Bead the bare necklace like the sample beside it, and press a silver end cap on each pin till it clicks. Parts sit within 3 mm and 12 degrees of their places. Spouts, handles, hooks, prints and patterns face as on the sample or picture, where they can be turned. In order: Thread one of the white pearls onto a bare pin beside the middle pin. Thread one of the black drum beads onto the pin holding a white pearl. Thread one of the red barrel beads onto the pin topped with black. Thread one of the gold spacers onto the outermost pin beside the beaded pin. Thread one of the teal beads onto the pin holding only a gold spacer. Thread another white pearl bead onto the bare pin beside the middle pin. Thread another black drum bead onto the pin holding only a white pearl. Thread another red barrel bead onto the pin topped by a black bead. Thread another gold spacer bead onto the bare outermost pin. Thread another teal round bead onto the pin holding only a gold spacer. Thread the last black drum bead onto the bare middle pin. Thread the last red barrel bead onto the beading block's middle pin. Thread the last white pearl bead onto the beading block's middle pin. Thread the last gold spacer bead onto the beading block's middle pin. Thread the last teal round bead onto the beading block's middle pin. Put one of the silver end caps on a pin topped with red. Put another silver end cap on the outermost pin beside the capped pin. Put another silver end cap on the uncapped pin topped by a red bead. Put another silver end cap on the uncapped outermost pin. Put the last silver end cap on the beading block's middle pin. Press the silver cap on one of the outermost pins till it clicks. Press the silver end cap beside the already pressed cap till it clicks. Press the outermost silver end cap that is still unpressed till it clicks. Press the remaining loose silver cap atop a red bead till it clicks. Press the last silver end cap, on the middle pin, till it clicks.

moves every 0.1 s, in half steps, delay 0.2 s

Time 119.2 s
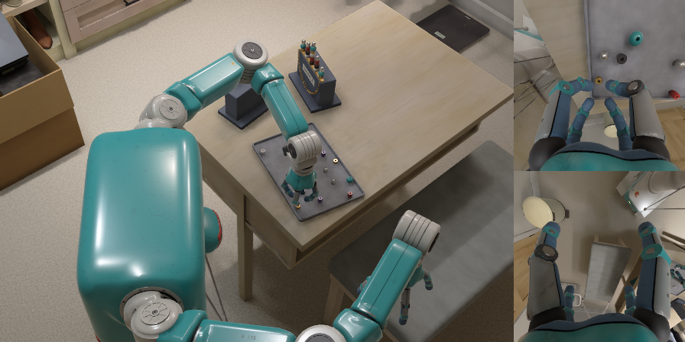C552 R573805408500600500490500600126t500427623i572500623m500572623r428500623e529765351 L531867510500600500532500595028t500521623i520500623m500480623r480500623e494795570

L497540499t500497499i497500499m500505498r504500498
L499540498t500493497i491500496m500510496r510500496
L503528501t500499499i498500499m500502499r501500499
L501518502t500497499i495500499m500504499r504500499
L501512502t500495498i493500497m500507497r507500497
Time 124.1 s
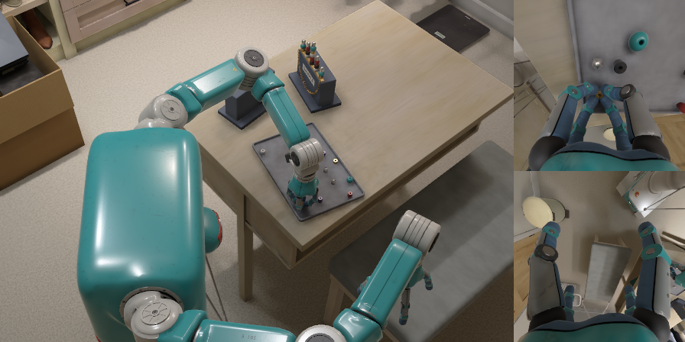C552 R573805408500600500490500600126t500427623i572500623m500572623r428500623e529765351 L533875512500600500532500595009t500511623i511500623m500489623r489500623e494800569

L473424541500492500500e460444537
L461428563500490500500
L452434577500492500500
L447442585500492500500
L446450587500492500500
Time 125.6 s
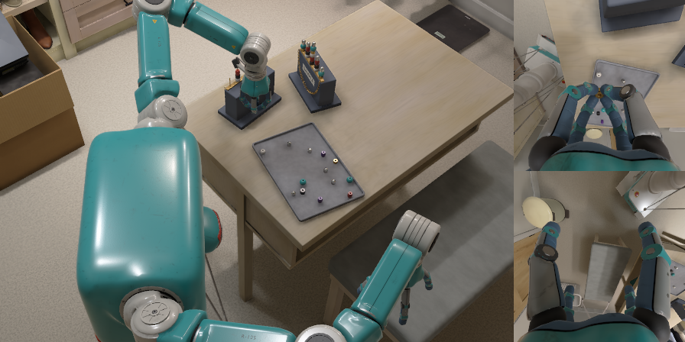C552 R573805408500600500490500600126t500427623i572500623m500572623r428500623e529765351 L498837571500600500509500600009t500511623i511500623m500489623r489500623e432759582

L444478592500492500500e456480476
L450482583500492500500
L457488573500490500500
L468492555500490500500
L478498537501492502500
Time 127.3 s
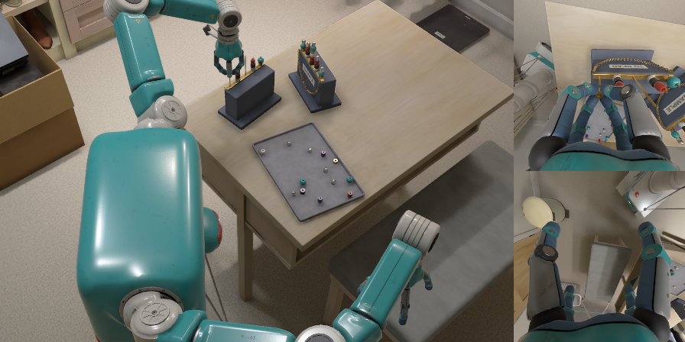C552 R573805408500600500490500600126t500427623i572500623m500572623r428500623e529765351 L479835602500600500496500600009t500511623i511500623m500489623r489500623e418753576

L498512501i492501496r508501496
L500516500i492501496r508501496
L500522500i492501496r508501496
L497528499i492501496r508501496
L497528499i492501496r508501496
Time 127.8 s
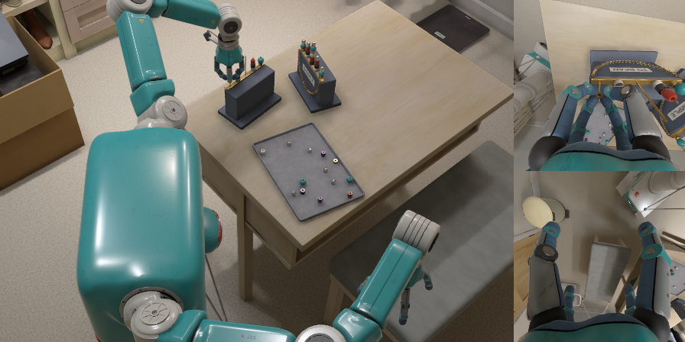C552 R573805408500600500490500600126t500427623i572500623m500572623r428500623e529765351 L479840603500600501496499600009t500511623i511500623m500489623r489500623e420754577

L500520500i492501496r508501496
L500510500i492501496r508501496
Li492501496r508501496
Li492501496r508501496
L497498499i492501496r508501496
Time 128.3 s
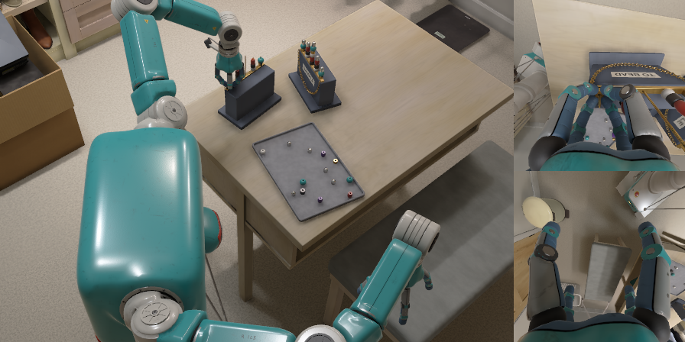C552 R573805408500600500490500600126t500427623i572500623m500572623r428500623e529765351 L479847602500600501496499600009t500511623i511500623m500489623r489500623e423755578

Li492501496r508501496
Lt500495498i494501497m500506498r506501497
Lt500498499i498500499m500502499r502500499
L500500500t500501500i501500500m500499500r499500500
Lt500502500i502500500m500498500r498500500
L498498501t500503500i503500500m500497500r497500500
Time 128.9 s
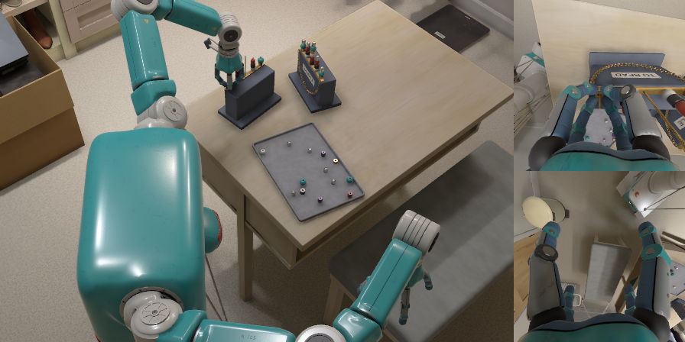C552 R573805408500600500490500600126t500427623i572500623m500572623r428500623e529765351 L479847602500600501496499600010t500512623i512500624m500488624r488500623e422755578

L497494499t500504500i504500500m500496500r496500500
L497488499t500512500i513500500m500488500r488500500
L500480500t500510500i511500500
L500468500
L501448497498506501500e479496492
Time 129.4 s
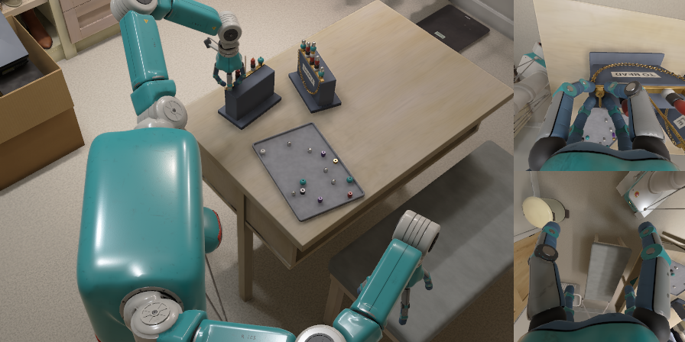C552 R573805408500600500490500600126t500427623i572500623m500572623r428500623e529765351 L479846602500600501496499600027t500521623i520500623m500481624r481500623e422755578

L507436490498512501500t500501500
L525446464500516500500
L545468437500516500500
L560490421500516500500
L562504420500516500500
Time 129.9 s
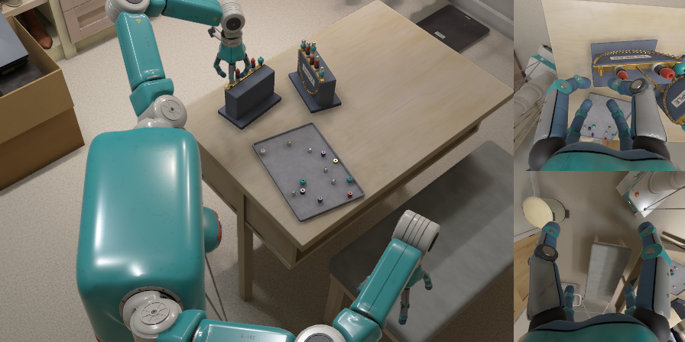C552 R573805408500600500490500600126t500427623i572500623m500572623r428500623e529765351 L485833595500600500506500600037t500525623i525500623m500475624r475500623e420754577

L560512421500516500500
L560516421500516500500
L560522421499516498500
L562526420499516498500
L558528422500516500500
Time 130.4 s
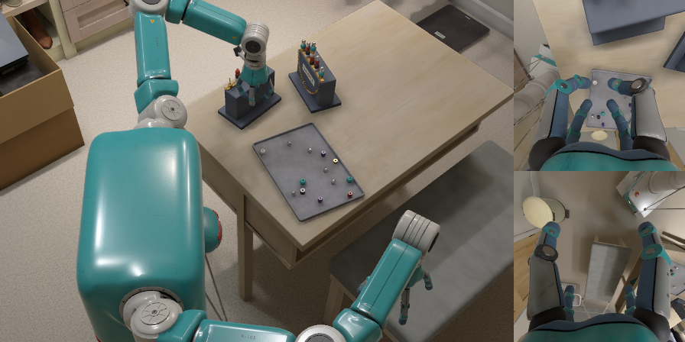C552 R573805408500600500490500600126t500427623i572500623m500572623r428500623e529765351 L502837573500600500521500598037t500525623i525500623m500475624r475500623e434760583

L560528421500516500500
L558532422500516500500
L557534425499516498500e590542498
L556538427499516498500e589546492
L556542427500516500500e594548483
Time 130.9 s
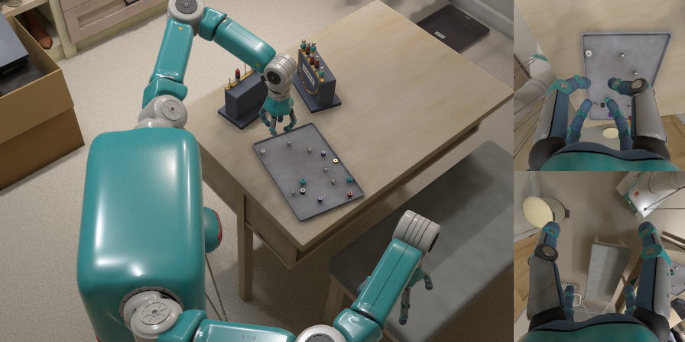C552 R573805408500600500490500600126t500427623i572500623m500572623r428500623e529765351 L517845554499600500534500594037t500525623i525500623m500475624r475500623e452770586

L553550429500516500500e587552479
L551552434499516498500e580552473
L539554446499516498500
L528550460500516500500
L517536479500512500500
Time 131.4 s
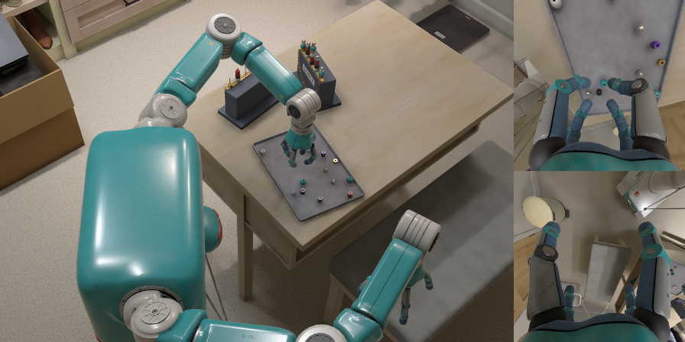C552 R573806408500600500491500600126t500427623i572500623m500572623r428500623e529765351 L532860535500600500549500587037t500525623i525500623m500475624r475500623e480786580

L505524491499508498500
L499510498
hold
L498498501
hold
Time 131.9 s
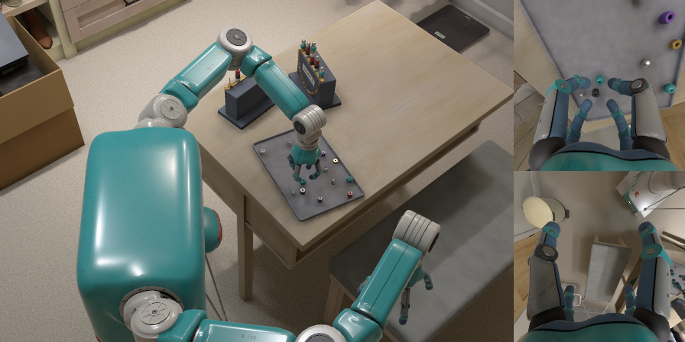C552 R573805408500600500491500600126t500427623i572500623m500572623r428500623e529765351 L535866532500600499555500584037t500525623i525500623m500475624r475500623e483790577

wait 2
L497522499t500495500i494500500m500507500r506500500
L498546501
L498548501t500495500i494500500m500507499r506500500
L500534500t500495500i494500499m500507499r506500499
L499518498t500495500i494500500m500506500r506500500
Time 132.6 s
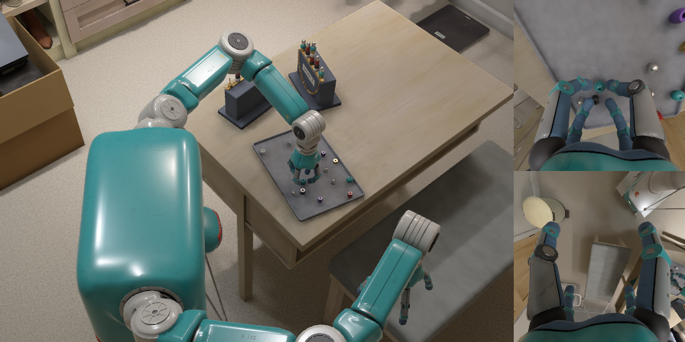C552 R573806408500600500490500600126t500427623i572500623m500572623r428500623e529765351 L535873532500600499555501584027t500521623i521500624m500480624r479500624e484793577

L497506499t500495500i494500500m500505500r505500500
L498500501t500495500i495500500m500506500r505500500
Lt500499499i498500499m500503499r502500499
Lt500496497i493500496m500508496r507500496
Lt500492496i488500494m500512493r512500494
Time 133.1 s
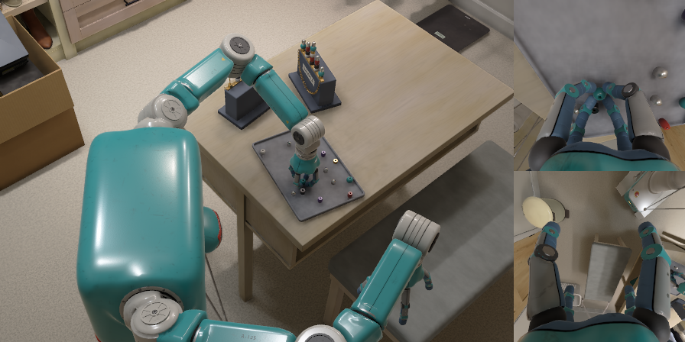C552 R573805408500600500490500600126t500427623i572500623m500572623r428500623e529765351 L535877532500600499555500584016t500516624i515500624m500486624r485500624e484796576

Lt500490495i486500493m500514492r514500493
L497494499i487500493
L497482499
L498466501
L494444507500494500500i488500494
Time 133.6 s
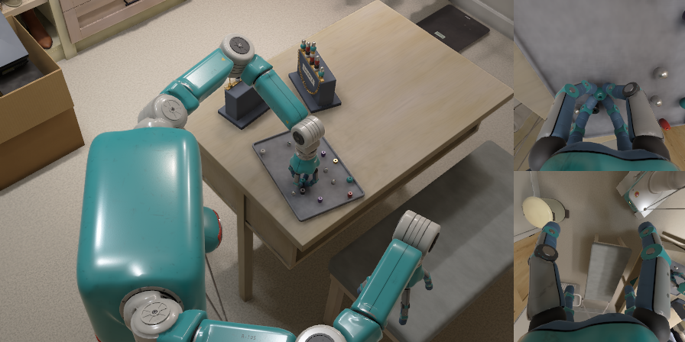C552 R573805408500600500490500600126t500427623i572500623m500572623r428500623e529765351 L535876532500600500555500584014t500515623i514500623m500488623r486500623e484796576

L487428515500488500500
L471422533500484500500
L457424553500484500500
L445430567500484500500
L441438572501484502500
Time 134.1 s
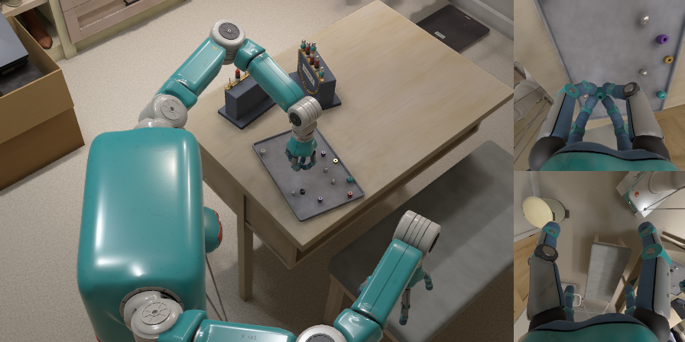C552 R574806408500600500491500600126t500427623i572500623m500572623r428500623e529765351 L531860537500600500547500588014t500515623i514500623m500488623r486500623e478787580

L438446575501484502500
L437450578500484500500
L435456579500484500500
L435458579500484500500
L436462581500484500500
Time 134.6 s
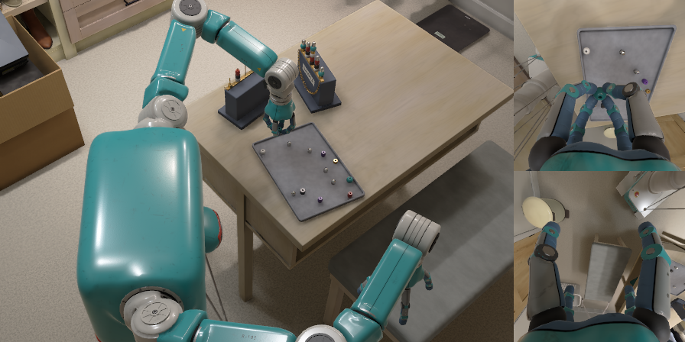C552 R573806408500600500490500600126t500427623i572500623m500572623r428500623e529765351 L515845557500600500533500594014t500515623i514500623m500488623r486500623e454772586

L436464581500484500500
L434466582501484502500e423462477
L433468584501484502500
L435472583498484501500
L435474583500484500500
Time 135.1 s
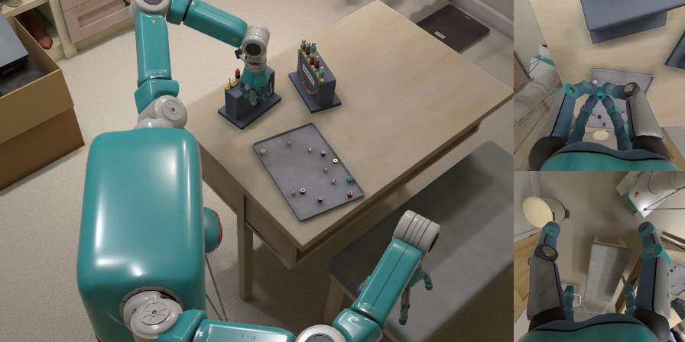C552 R573806408500600500490500600126t500427623i572500623m500572623r428500623e529765351 L498836579500600500518500598014t500515623i514500623m500488623r486500623e431758582

L440478574500484500500
L450484563500484500500
L461492549501484502500i488501494r513501493
L474498534501486502500i488501494r513501493
L486500518502488499500i488501494r513501493e493504499
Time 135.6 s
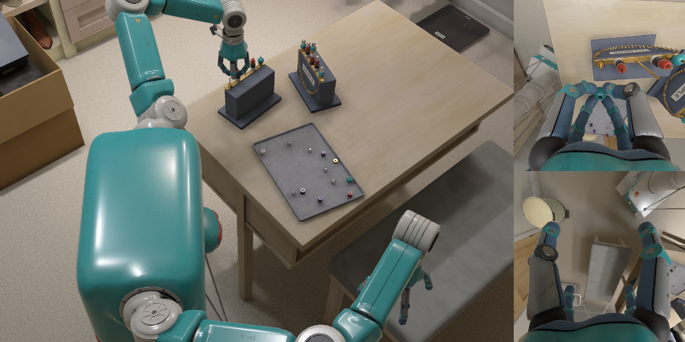C552 R573805408500600500490500600126t500427623i572500623m500572623r428500623e529765351 L482831599500600500504500600014t500515623i514500623m500488623r486500623e419752576

L494500507502492499500i488501494r513501493
L496500502500496500500i488502494m499512494r513502494
Li488502494m499512494r513502494
Li488502494r513502493
Li488502494m499512493r513502493
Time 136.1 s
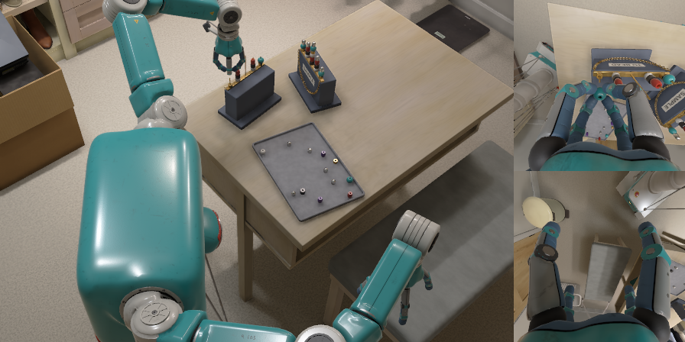C552 R573805408500600500490500600126t500427623i572500623m500572623r428500623e529765351 L479831602500600500496500600014t500515623i514500623m500488623r486500623e417752575

Li488502494m499512493r513502493
Li488502494m499512493r513502493
Li488502494m499512494r513502493
Li488502494m499512494r513502493
L500500500i488502494m499512494r513502493
L499516498i488502494m499512494r513502494
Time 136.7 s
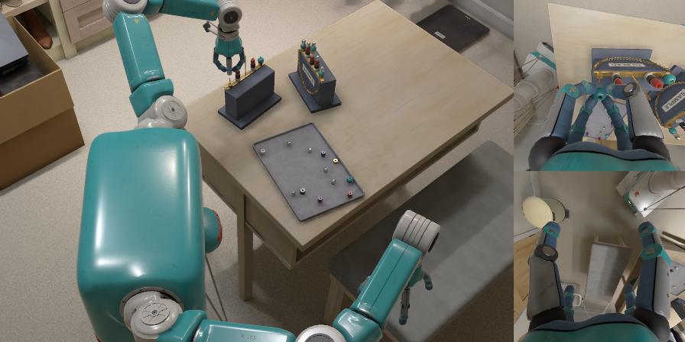C552 R573805408500600500491500600126t500427623i572500623m500572623r428500623e529765351 L479831602500600500496500600014t500515623i514500623m500487623r486500623e417752575

L499530498i488502494m499512494r513502493
L499528498i488502494m499512494r513502493
L498518501i488502494m499512494r513502493
L497512499i488502494m499512494r513502493
L497512499i488502494m499512494r513502493
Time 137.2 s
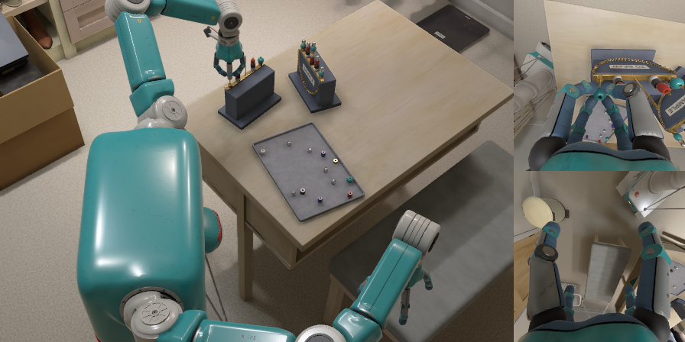C552 R573805408500600500490500600126t500427623i572500623m500572623r428500623e529765351 L480836602500600500496500600014t500515623i514500623m500487623r486500623e419753576

L500520500i488502494m499512494r513502493
L500526500i488502494m499512494r513502493
L497522499500498500500i488502494m499512494r513502493
L497514499i488502494m499512494r513502493
Li488502494m499512494r513502493
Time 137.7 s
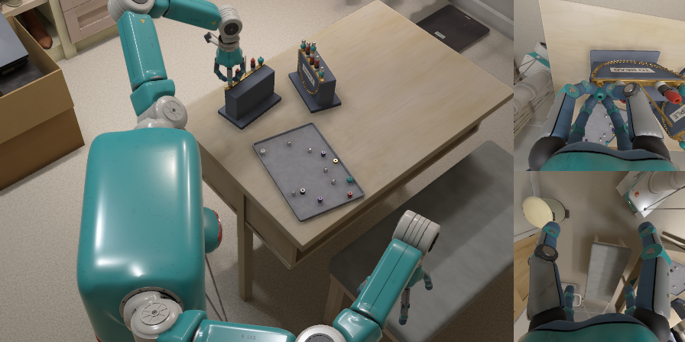C552 R573805408500600500490500600126t500427623i572500623m500572623r428500623e529765351 L480842602500600500496500600014t500515623i514500623m500487623r486500623e421754577

Li488502494m499512494r513502493
Li488502494m499512494r513502493
L500498500i488502494m499512494r513502493
Lt500493497i491502496m499509496r510502495
Lt500498499i497501499m500503499r503501499
Lt500501500i501500500m500499500r499500500
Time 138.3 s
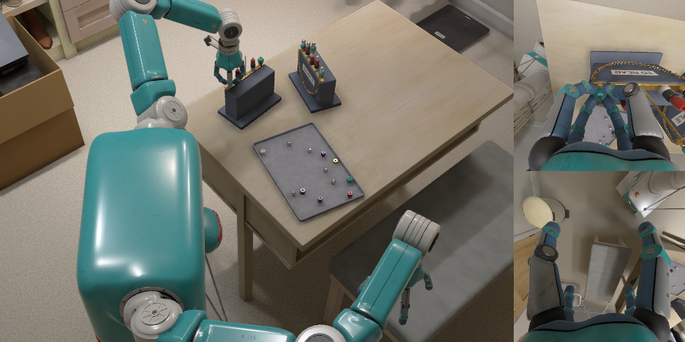C552 R573805408500600500490500600126t500427623i572500623m500572623r428500623e529765351 L479844602500600500495500600014t500515623i514500623m500487623r486500623e422754578

Lt500502500i502500500m500498500r498500500
L500496500t500503500i503500500m500497500r497500500
L497482499t500504500i504500500m500496500r496500500
L499464498t500506500i507500500m500492500r493500500
L506448489500504500500t500504500
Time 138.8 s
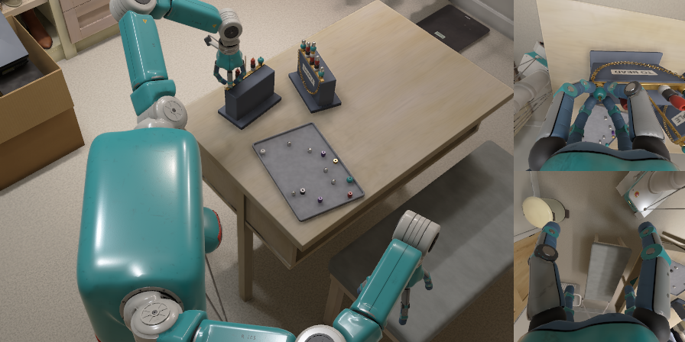C552 R573805408500600500490500600126t500427623i572500623m500572623r428500623e529765351 L480843602500600500495500600022t500519623i517500623m500484623r483500623e421754577

L515444475500508500500
L532460450500510500500
L549480426500510500500e515512513
L558498416500510500500
L560508412500510500500
